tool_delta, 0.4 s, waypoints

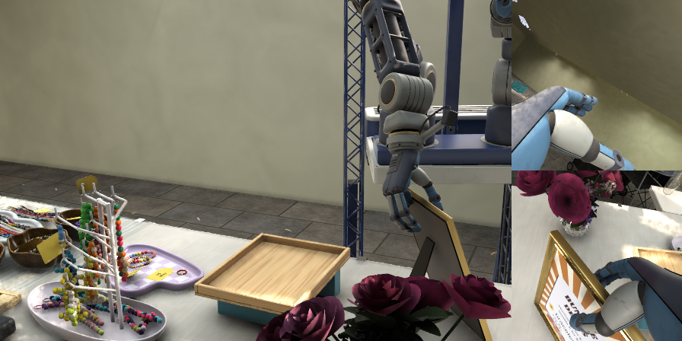R 272 379 977, 50 84 -20, -79 35 -50, 46, tips 13 10 104, 20 68 106, 5 68 105, -9 33 55. L 390 2 1095, -89 -15 -43, -46 34 82, 81, tips 13 10 103, 18 -89 104, 3 -89 105, -11 -90 102. Camera 583, -1 28 96, 100 4 0

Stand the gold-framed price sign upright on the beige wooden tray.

R501500498500495501501t500500500i500500500m500501500r500500500 L500500500500500500500
